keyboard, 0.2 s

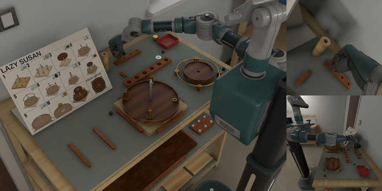R -134 1001 1298, 0 100 1, -84 0 54, 2, tips 15 34 125, 16 59 127, 6 43 74, -10 40 66, -21 39 60. Base. Camera 1066, 0 70 71, 100 0 0

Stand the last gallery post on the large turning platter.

> x2 thumb 1 5 -3 index 1 -5 -3 middle 0 0 -1 ring 0 0 -1 little 0 0 -1
